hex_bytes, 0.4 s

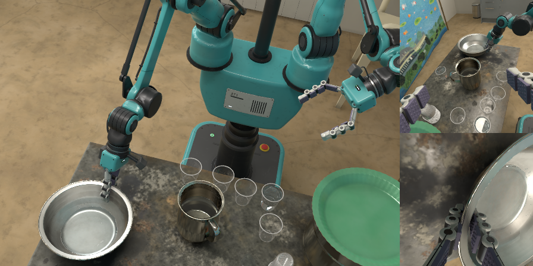R -155 1260 828, -17 91 -38, -44 -41 -80, 10. L 373 891 852, -83 49 -27, -33 -3 94, 116. Camera 1312, 7 75 66, 100 -10 0

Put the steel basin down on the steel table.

8017F880E8337EB7F79F2800800800800800800000
